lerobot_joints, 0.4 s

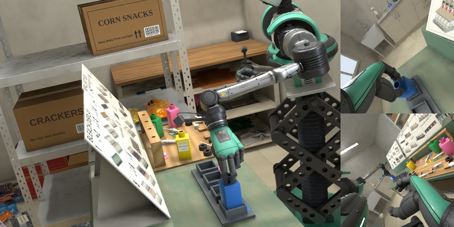R joints -27 12 -2 139 95 -79 15, 197 -5 183, -59 80 -1, 81 59 -1, 51, tips 15 14 124, 24 80 126, 6 80 125, -10 40 66, -21 39 60. L joints 89 100 -92 82 56 -87 98, 293 737 128, -3 -2 -100, 37 -93 1, 16, tips 15 -29 124, 24 -58 125, 7 -63 125, -10 -43 56, -22 -41 51. Torso joints 254. Base. Camera 183 1730 707, 22 -91 -34, -97 -17 -17
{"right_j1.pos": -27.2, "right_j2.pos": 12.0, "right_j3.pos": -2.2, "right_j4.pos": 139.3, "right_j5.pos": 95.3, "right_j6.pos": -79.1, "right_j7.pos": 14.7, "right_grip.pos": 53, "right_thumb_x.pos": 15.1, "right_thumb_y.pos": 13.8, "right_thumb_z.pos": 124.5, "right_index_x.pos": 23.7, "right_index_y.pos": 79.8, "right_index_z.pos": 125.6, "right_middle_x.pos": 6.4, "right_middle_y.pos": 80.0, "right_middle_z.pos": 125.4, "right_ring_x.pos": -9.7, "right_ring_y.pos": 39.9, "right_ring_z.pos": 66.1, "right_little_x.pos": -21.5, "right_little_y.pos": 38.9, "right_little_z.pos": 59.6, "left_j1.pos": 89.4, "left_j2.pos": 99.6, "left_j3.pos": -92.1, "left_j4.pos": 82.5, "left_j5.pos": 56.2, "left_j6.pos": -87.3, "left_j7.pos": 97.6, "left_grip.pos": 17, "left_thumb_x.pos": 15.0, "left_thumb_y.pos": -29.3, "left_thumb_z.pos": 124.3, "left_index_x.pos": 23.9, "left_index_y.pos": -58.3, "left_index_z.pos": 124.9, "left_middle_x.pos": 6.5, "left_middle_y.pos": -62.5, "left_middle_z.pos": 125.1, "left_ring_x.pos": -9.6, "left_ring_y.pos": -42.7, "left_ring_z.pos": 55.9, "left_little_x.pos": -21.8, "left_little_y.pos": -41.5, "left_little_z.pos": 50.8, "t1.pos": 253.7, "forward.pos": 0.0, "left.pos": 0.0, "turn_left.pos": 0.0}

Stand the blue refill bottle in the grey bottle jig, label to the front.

{"right_j1.pos": -27.2, "right_j2.pos": 12.0, "right_j3.pos": -2.2, "right_j4.pos": 139.3, "right_j5.pos": 95.3, "right_j6.pos": -79.1, "right_j7.pos": 14.7, "right_grip.pos": 53, "right_thumb_x.pos": 15.4, "right_thumb_y.pos": 13.4, "right_thumb_z.pos": 124.5, "right_index_x.pos": 23.7, "right_index_y.pos": 80.0, "right_index_z.pos": 125.6, "right_middle_x.pos": 5.9, "right_middle_y.pos": 79.4, "right_middle_z.pos": 125.4, "right_ring_x.pos": -9.7, "right_ring_y.pos": 40.0, "right_ring_z.pos": 66.1, "right_little_x.pos": -21.4, "right_little_y.pos": 39.2, "right_little_z.pos": 59.8, "left_j1.pos": 88.6, "left_j2.pos": 99.3, "left_j3.pos": -93.0, "left_j4.pos": 82.2, "left_j5.pos": 56.5, "left_j6.pos": -85.9, "left_j7.pos": 98.5, "left_grip.pos": 1, "left_thumb_x.pos": 15.4, "left_thumb_y.pos": -37.6, "left_thumb_z.pos": 122.2, "left_index_x.pos": 22.7, "left_index_y.pos": -55.2, "left_index_z.pos": 124.2, "left_middle_x.pos": 6.1, "left_middle_y.pos": -56.5, "left_middle_z.pos": 122.5, "left_ring_x.pos": -10.2, "left_ring_y.pos": -42.3, "left_ring_z.pos": 56.1, "left_little_x.pos": -21.4, "left_little_y.pos": -41.3, "left_little_z.pos": 51.0, "t1.pos": 253.7, "forward.pos": 0.0, "left.pos": 0.0, "turn_left.pos": 0.0}
